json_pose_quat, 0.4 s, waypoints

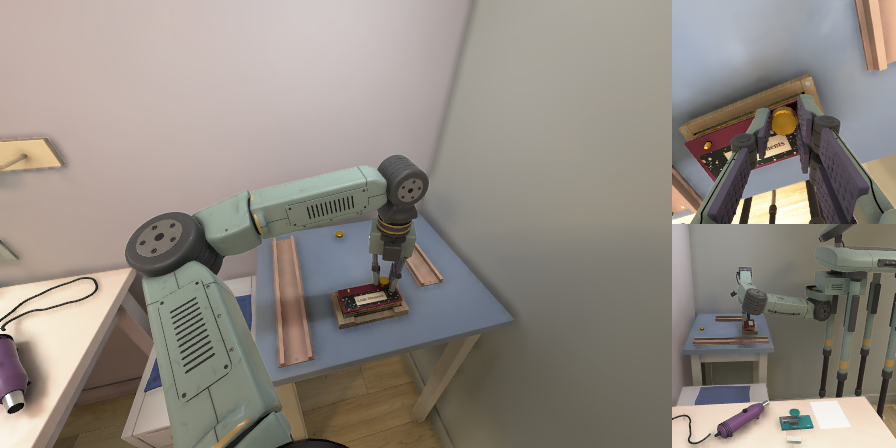R 582 -212 62, 0 -1 -100, -37 -93 1, 23. Base. Camera 241 -20 499, 78 -18 -60, -23 -97 0
{"arm": {"position": [0.582, -0.212, 0.062], "rotation": [0.003, 0.982, -0.188, 0.001], "gripper": 0.023}, "base": [0.000, 0.000, 0.000]}

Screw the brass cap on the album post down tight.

{"arm": {"position": [0.581, -0.211, 0.062], "rotation": [-0.002, 0.801, -0.598, 0.002], "gripper": 0.014}}
